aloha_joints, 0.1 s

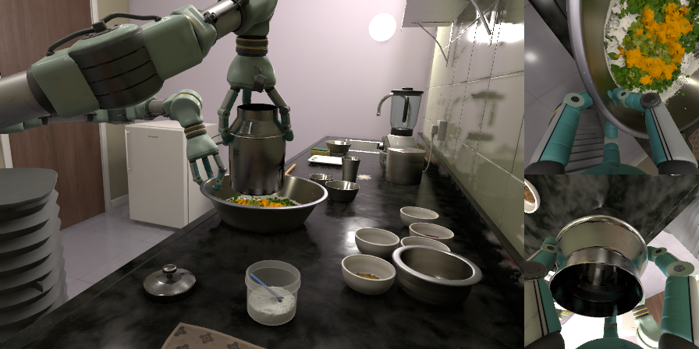R joints 109 29 -78 56 -129 134 28, 613 -218 261, 10 22 -97, -72 69 8, 108, tips 0 -84 144, 49 28 148, -42 21 148. L joints 93 21 -87 82 -120 88 -9, 617 31 69, 25 -26 -93, 66 -66 36, 0, tips 0 9 145, 6 -4 142, -5 -4 142. Torso joints 245. Camera 329 -873 341, 42 87 -24, 90 -43 4
[1.618, 0.371, -1.510, 1.438, -2.096, 1.538, -0.153, 0.00, 0.000, 0.009, 0.145, 0.006, -0.004, 0.142, -0.005, -0.004, 0.142, 1.905, 0.502, -1.353, 0.983, -2.246, 2.333, 0.480, 0.76, 0.000, -0.084, 0.144, 0.049, 0.028, 0.148, -0.042, 0.021, 0.148, 0.245]

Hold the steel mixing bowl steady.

[1.628, 0.356, -1.523, 1.417, -2.088, 1.557, -0.171, 0.19, 0.000, -0.026, 0.116, -0.008, 0.018, 0.127, 0.006, 0.018, 0.129, 1.960, 0.560, -1.494, 1.029, -2.252, 2.401, 0.300, 0.65, 0.001, -0.035, 0.149, 0.024, -0.004, 0.139, -0.024, -0.006, 0.138, 0.246]
